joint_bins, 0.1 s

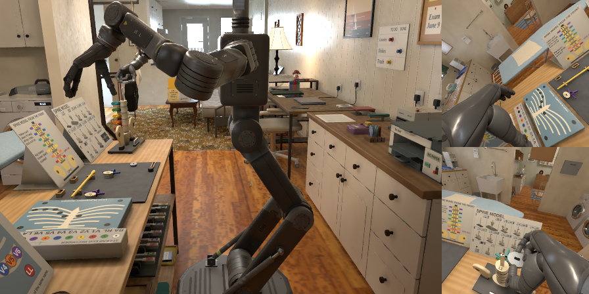R joints 63 57 -22 45 82 -80 -11, 521 -553 1102, 5 47 -88, 100 -10 0, 15, tips 17 26 106, 18 66 108, 7 44 66, -10 42 59, -22 40 53. L joints 71 70 -46 114 70 -91 37, 418 346 1170, -1 4 -100, -100 0 1, 96, tips 15 12 123, 21 -106 124, 4 -106 125, -13 -107 122, -28 -104 102. Torso joints 367. Base. Camera 89 1409 1297, -3 -96 -27, -100 4 -2

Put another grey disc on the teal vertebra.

127 128 128 129 128 128 129 30 128 128 128 128 128 128 128 128 128 128 128 128 128 128 128 128 128 128 128 128 128 128 255 128 128 128 128 128 128 128 128 128 128 128 128 128 128 128 128 128 128 128
